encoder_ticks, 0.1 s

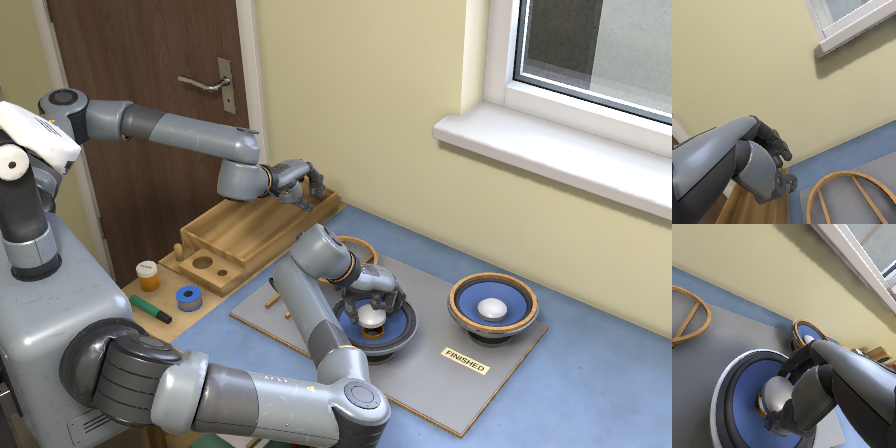R joints 55 44 -65 111 30 -89 89, 588 -67 110, 0 1 -100, 97 -24 0, 48, tips 17 11 124, 26 76 124, 6 76 125, -13 42 57. L joints 74 74 -75 109 -148 64 -83, 655 216 183, 43 -1 -90, -84 -38 -39, 19, tips 17 -29 123, 25 -65 124, 6 -64 125, -13 -40 67. Torso joints 635. Base. Camera -146 -1007 1193, 46 66 -59, 80 -60 -4
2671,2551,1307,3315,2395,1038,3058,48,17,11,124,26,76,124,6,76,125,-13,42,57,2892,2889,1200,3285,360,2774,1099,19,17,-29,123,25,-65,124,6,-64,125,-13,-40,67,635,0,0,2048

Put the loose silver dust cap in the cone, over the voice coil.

2669,2550,1304,3309,2391,1045,3057,33,17,22,123,25,70,123,6,70,123,-13,41,58,2892,2889,1200,3285,360,2774,1099,19,17,-29,123,25,-65,124,6,-64,125,-13,-40,67,635,0,0,2048
